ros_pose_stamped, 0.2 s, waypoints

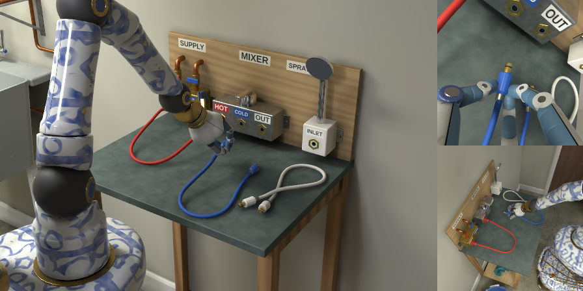R 574 29 66, 67 -5 -75, 5 -99 12, 9, tips 0 -27 145, 5 1 147, -5 1 147. Base. Camera -477 -827 763, 68 57 -46, 64 -77 -1
pose: {position: {x: 0.5737, y: 0.0295, z: 0.0658}, orientation: {x: 0.933, y: 0.045, z: 0.354, w: 0.045}}
gripper: {position: 0.0086}
thumb: {thumb_x: 0.0000, thumb_y: -0.0267, thumb_z: 0.1452}
index: {index_x: 0.0050, index_y: 0.0012, index_z: 0.1470}
middle: {middle_x: -0.0049, middle_y: 0.0012, middle_z: 0.1467}
base: {forward: 0.0000, left: 0.0000, turn_left: 0.000}

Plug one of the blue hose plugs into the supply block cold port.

pose: {position: {x: 0.5758, y: 0.0613, z: 0.1048}, orientation: {x: 0.920, y: 0.036, z: 0.387, w: 0.047}}
gripper: {position: 0.0319}
thumb: {thumb_x: 0.0000, thumb_y: 0.0018, thumb_z: 0.1307}
index: {index_x: -0.0316, index_y: -0.0183, index_z: 0.1099}
middle: {middle_x: 0.0316, middle_y: -0.0178, middle_z: 0.1107}
